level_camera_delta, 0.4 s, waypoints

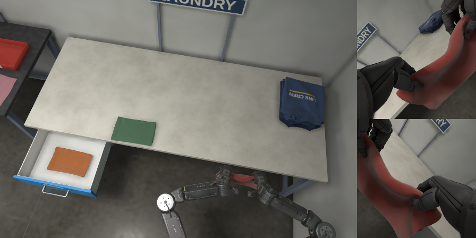R 460 1527 402, 0 98 20, 1 -20 98, 2, tips 16 33 104, 20 48 106, 4 47 105, -10 43 101, -23 42 92. L 308 1528 430, 7 98 19, -34 20 -92, 3, tips 13 -28 106, 18 -44 106, 1 -42 106, -10 -38 101, -23 -40 92. Base. Camera 2467, 2 89 45, 100 -2 0

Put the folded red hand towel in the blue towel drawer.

R498502490497500500498t501530483i496481492m500491495r500498499 L498503490498500501497t504462480i498522489m503510495r501503499 B500500500
